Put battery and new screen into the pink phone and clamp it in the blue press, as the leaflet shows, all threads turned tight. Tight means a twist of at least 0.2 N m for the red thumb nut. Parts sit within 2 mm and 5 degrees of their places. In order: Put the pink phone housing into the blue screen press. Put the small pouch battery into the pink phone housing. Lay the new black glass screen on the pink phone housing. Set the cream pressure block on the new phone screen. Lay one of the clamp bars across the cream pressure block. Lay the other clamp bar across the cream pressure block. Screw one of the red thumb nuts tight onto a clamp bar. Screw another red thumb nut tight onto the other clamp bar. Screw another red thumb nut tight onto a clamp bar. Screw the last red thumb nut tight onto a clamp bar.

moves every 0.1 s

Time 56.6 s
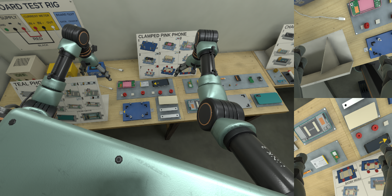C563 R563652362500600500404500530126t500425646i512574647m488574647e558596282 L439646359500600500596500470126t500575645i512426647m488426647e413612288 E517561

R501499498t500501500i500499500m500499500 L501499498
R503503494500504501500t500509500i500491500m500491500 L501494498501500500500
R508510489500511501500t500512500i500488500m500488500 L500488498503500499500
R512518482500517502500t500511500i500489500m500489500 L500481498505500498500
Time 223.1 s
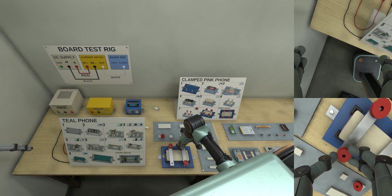C551 R558696326500600500416500446018t500482645i512517646m488516646e589630253 L375634290494598516594500534126t500575645i512426647m488426647e386605207 E480549

R501499498500559500500
R501500498500558500500
R501500498500560500500
R501499498500559500500
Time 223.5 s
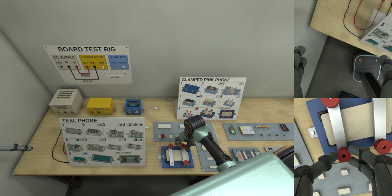C551 R558696326500600500403500526018t500482645i512517646m488516646e589630252 L375634290494598516594500534126t500575645i512426647m488426647e386605207 E480549

R500499498500560500500
R500500498500560500500
R500500498500559500500
R500499498500558500500
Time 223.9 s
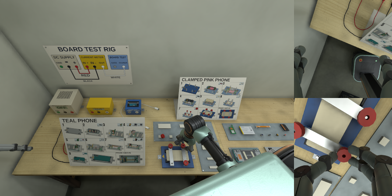C551 R558696325500600500457500590018t500482645i512517646m488517646e589630252 L374634290494598516594500534126t500575645i512426647m488426647e386605207 E480549

R499499498500559500500
R499499499500559500500
R499499499500559500500
R499499499500559500500
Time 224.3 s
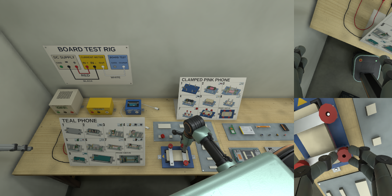C551 R558696325500600500538500593018t500482645i512517646m488517647e589630252 L374634290494598516594500534126t500575645i512426647m488426647e386605207 E480549

R499499499500559500500
R499499500500559500500
R499499500500559500500
R500499500500560500500
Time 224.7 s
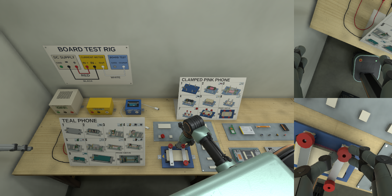C551 R557696325500600500595500532017t500482645i512517646m488517647e588630252 L374634290494598516594500534126t500575645i512426647m488426647e386605207 E480549

R500499500500559500500
R500499500500559500500
R500499500501559500500
R501499500501559500500t500511496i500491497m500491497
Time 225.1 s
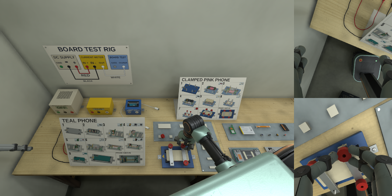C551 R557696326500600500587500451017t500482645i512517646m488517647e588630252 L374634290494598516594500534126t500575645i512426647m488426647e386605207 E480549

R501499500500542500500t500505499i500496499m500496499
R500499500500520500500t500499500i500501500m500501500
Rt500498500i500502500m500502500
Rt500497500i500503500m500503500
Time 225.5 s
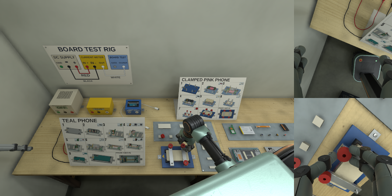C551 R557696326500600500563500422022t500480646i512519647m488519647e588631253 L374634290494598516594500534126t500575645i512426647m488426647e386605207 E480549

hold
hold
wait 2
R501500499500483500500
R501500498500460500500
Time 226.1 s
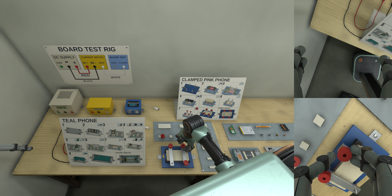C551 R557696326500600500569500428025t500479646i512521647m488520647e588631253 L375634290494598516594500534126t500575645i512426647m488426647e386605207 E480549

R501499498500446500500
R500499498500441500500
R500499499500441500500
R501500498500441500500
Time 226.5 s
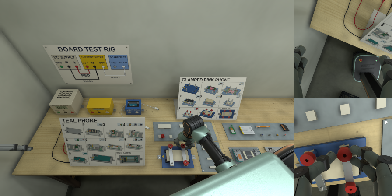C551 R557696325500600500600500500025t500479646i512521647m488520647e588631252 L375634290494598516594500534126t500575645i512426647m488426647e386605207 E480549

R501499499500441500500
R501499499500441501500
R501499499500441501500
R502500499500441500500
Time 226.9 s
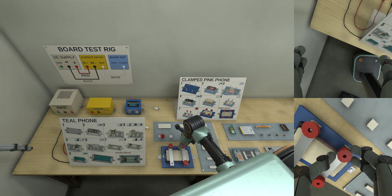C551 R557696325500600500566500575025t500479646i512521647m488521647e589630252 L374634290494598516594500534126t500575645i512426647m488426647e386605207 E480549

R502499499500441500500
R502499499500441500500
R502499499501442500500
R501500499501441500500
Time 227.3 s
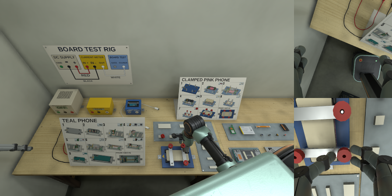C551 R558696325500600500489500599025t500479646i512521647m488521647e589630252 L375634290494598516594500534126t500575645i512426647m488426647e386605207 E480549

R501500499500440500500
R501499500500441500500
R502499500500440500500
R502499500500440500500
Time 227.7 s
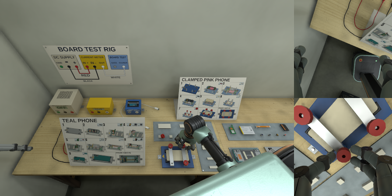C551 R558696325500600501417500555025t500479646i512521647m488521647e589630252 L375634290494598516594500534126t500575645i512426647m488426647e386605207 E480549

R501500500500442500500
R500499501500440500500
R500499501500440500500
R500499500500442500500
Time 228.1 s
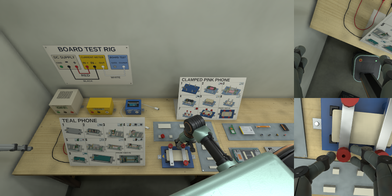C551 R558696326500600500403500475025t500479646i512521647m488521647e589630253 L374634290494598516594500534126t500575645i512426647m488426647e386605207 E480549

R500500500500441500500
R500500500500440500500
R500499500500441500500
R500499500501441500500
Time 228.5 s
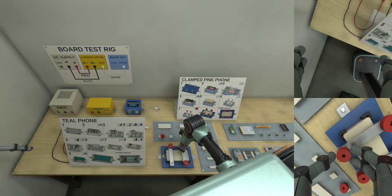C551 R558696326500600500454500411025t500478646i512521647m488521647e589630253 L375634290494598516594500534126t500575645i512426647m488426647e386605207 E480549

R500499500501440500500
R500500499500451500500t500506500i500495500m500494500
R500499499500474500500
Rt500506500i500495500m500494500
